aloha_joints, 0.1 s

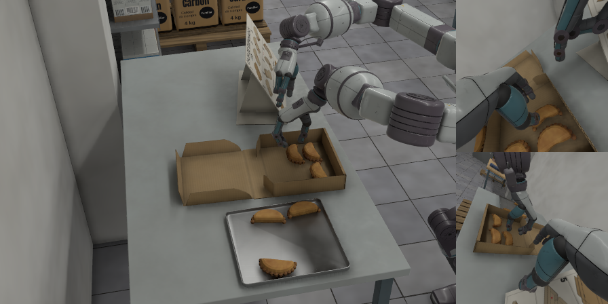R joints 133 78 -92 104 122 -53 -40, 712 -363 143, 13 19 -97, 53 82 23, 67, tips 21 -1 153, 22 118 154, 9 54 93. L joints 145 9 -107 101 68 -73 95, 728 -193 83, 0 1 -100, -100 5 0, 37, tips 21 -29 153, 30 -86 155, 6 -86 155. Torso joints 288. Base. Camera 1153 1310 1195, -11 -79 -60, -98 17 -5
[2.532, 0.163, -1.874, 1.763, 1.188, -1.276, 1.661, 0.31, 0.021, -0.029, 0.153, 0.030, -0.086, 0.155, 0.006, -0.086, 0.155, 2.328, 1.362, -1.600, 1.817, 2.131, -0.930, -0.691, 0.56, 0.021, -0.001, 0.153, 0.022, 0.118, 0.154, 0.009, 0.054, 0.093, 0.288, 0.000, 0.000, 0.000]

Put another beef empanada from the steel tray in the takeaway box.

[2.558, 0.223, -1.872, 1.774, 1.220, -1.308, 1.669, 0.42, 0.021, -0.023, 0.154, 0.030, -0.093, 0.155, 0.006, -0.093, 0.155, 2.327, 1.360, -1.601, 1.816, 2.129, -0.929, -0.689, 0.56, 0.022, -0.002, 0.153, 0.022, 0.118, 0.154, 0.009, 0.054, 0.093, 0.289, 0.000, 0.000, 0.000]
